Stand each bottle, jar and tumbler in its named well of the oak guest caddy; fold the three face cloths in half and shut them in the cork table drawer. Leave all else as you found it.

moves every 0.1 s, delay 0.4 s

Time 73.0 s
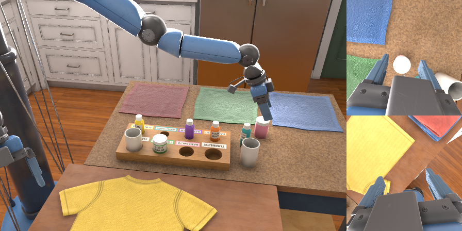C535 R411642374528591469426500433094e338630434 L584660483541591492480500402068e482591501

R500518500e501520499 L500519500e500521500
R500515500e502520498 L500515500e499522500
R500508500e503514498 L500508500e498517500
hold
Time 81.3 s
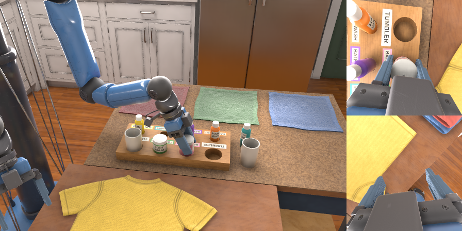C535 R411659374528591469426500433094e339647433 L513673452541591488473500404048e427645501

hold
L500501501500500500518
hold
hold
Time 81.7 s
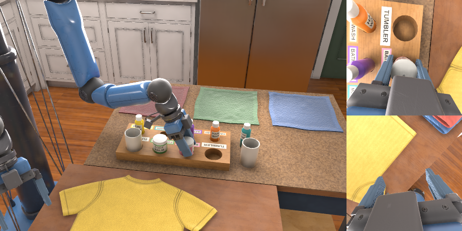C535 R411659374528591469426500433094e339647433 L513675452541590488473500404048e426645502

hold
hold
R500499500
hold
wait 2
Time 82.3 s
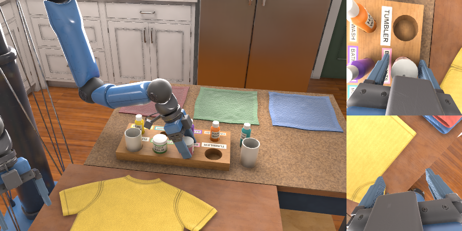C535 R411659374528591469426500433094e339647433 L513675452541590488473500404066e426645502

L500492500
L500484500
L500476500
L502471499
L512470498500500501500
L525473498501500502503
